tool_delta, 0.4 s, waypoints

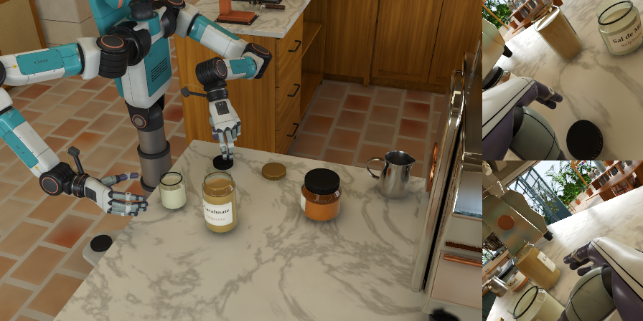R -299 827 1058, 92 16 35, 36 0 -93, 93, tips 15 -10 122, 21 104 119, 4 105 123, -13 103 120, -29 98 100. L -88 842 1268, 0 100 0, -34 0 94, 93, tips 15 10 122, 24 -104 119, 6 -105 123, -9 -31 78, -19 -32 71. Camera 909, -2 58 82, 100 4 0

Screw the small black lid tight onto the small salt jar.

R485501553t500502500i500498501m500498500r500501499l501502499 L500499539500500500487t500490500i500510503m500509500r500500500l501500501
